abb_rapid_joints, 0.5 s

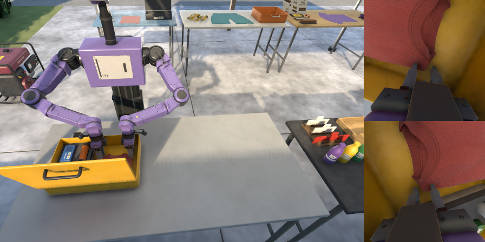R joints 64 38 84 106 -106 -85 11, 466 -108 26, 25 -1 -97, 97 -2 25, 31. L joints 55 31 95 102 -108 -94 10, 468 65 27, 25 -1 -97, -97 2 -25, 36. Torso joints 819. Base. Camera 1203 246 999, -71 11 -70, 12 99 3
T_ROB_R: MoveAbsJ [64.3,38.4,84.2,105.6,-105.9,-84.9,11.4], vmax, fine, tool0;
T_ROB_R: g_MoveTo 31.4;
T_ROB_L: MoveAbsJ [54.7,31.1,95.1,101.6,-108.0,-93.7,10.3], vmax, fine, tool0;
T_ROB_L: g_MoveTo 36.4;
Set_torso [818.8];
Set_base [0.0,0.0,0.0];

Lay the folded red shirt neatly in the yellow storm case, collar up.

T_ROB_R: MoveAbsJ [64.5,38.0,84.3,104.4,-105.7,-84.5,10.9], vmax, fine, tool0;
T_ROB_R: g_MoveTo 22.6;
T_ROB_L: MoveAbsJ [55.0,30.6,95.1,100.3,-108.0,-93.1,9.4], vmax, fine, tool0;
T_ROB_L: g_MoveTo 22.6;
